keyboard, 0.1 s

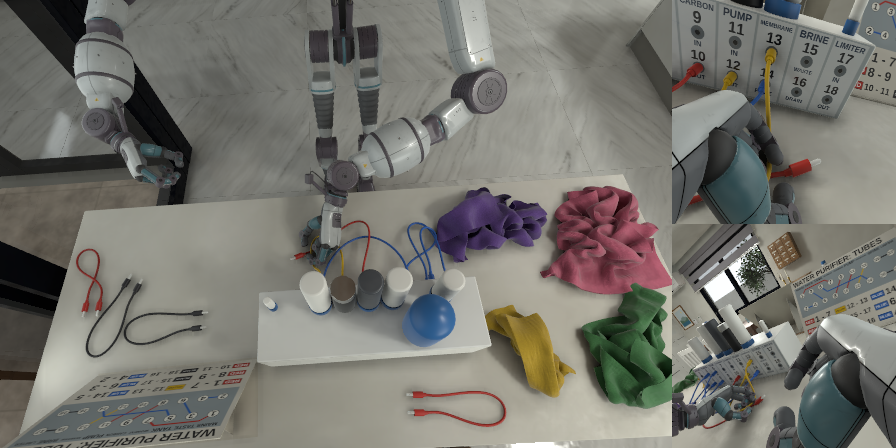R -463 788 546, 90 43 -3, 5 -17 -98, 11, tips 24 36 133, 26 81 135, 8 54 93. L -138 967 372, -66 70 -28, -39 1 92, 12, tips 24 -35 133, 26 -81 135, 8 -54 93. Base. Camera 970, -5 90 43, 100 5 0

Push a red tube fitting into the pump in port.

-
